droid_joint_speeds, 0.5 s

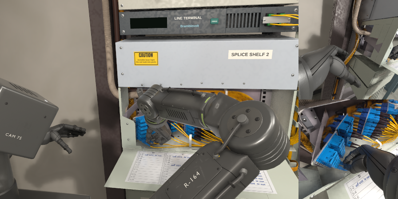R joints -18 132 41 119 105 -63 123, 476 -190 21, 23 56 -80, 60 -73 -34, 0, tips 12 34 104, 20 45 105, 3 46 105, -9 36 47, -18 35 43. L joints 42 40 -19 130 67 -59 69, 467 62 10, 5 -89 -46, -95 10 -28, 81, tips 13 10 103, 18 -89 104, 3 -89 105, -11 -90 102, -24 -88 86. Torso joints 491. Camera -258 -323 397, 94 17 -30, 17 -99 -3

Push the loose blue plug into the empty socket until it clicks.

[0.02, -0.03, 0.00, 0.02, 0.00, -0.01, 0.01, 1.00, -0.002, 0.001, 0.001, 0.000, 0.000, 0.000, 0.000, 0.000, 0.000, 0.000, 0.000, 0.000, 0.000, 0.000, 0.000, 0.01, 0.00, 0.00, 0.01, -0.01, -0.01, 0.01, 0.00, 0.000, 0.000, 0.000, 0.000, 0.000, 0.000, 0.000, 0.000, 0.000, 0.000, 0.000, 0.000, 0.000, 0.000, 0.000, 0.000]
